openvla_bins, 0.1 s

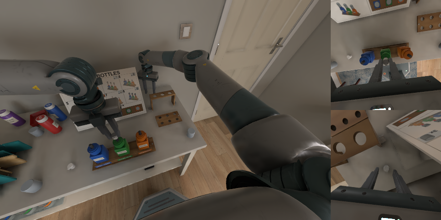R -115 -134 837, 0 68 74, -97 -17 16, 52. L -208 99 445, -1 67 74, 95 -23 22, 23. Base. Camera 1383, 1 -67 -74

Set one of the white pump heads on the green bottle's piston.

128 128 128 128 128 128 104 128 130 129 128 128 128 35 128 128 128
